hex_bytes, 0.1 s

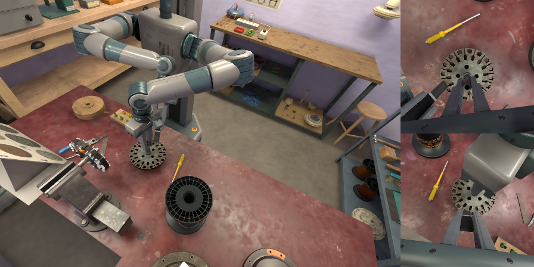R -110 618 559, -10 90 -43, -99 -6 10, 25. L -143 645 471, 0 100 0, -56 0 -83, 18. Base. Camera 747, 10 75 65, 99 -13 0

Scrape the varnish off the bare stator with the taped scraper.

7FB8278018248017B4E067FD8098007FA7FCA81FFF800800800
